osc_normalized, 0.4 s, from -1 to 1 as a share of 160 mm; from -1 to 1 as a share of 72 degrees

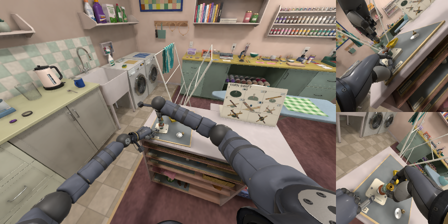R 666 -139 117, 0 0 -100, 92 -40 0, 11, tips 16 28 124, 16 65 125, 7 43 67, -10 40 60, -21 39 54. L 619 -57 3, 22 -32 -92, -54 75 -39, 0, tips 33 -78 95, 29 -110 121, 6 -40 64, -9 -37 59, -22 -37 54. Base. Head -17 40. Camera 129 -24 629, 73 -23 -64, -29 -96 0

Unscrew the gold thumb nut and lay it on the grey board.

[-0.008, -0.002, 0.005, 0.003, 0.000, 0.618, 1.00, 0.004, 0.023, -0.007, 0.003, -0.037, -0.012, 0.000, 0.007, -0.016, 0.001, 0.009, -0.019, -0.001, 0.007, -0.012, 0.000, 0.000, 0.000, 0.000, 0.000, 0.000, 1.00, 0.000, 0.000, 0.000, 0.000, 0.000, 0.000, 0.000, 0.000, 0.000, 0.000, 0.000, 0.000, 0.000, 0.000, 0.000, 0.000, 0.000, 0.000, 0.000, 0.000]
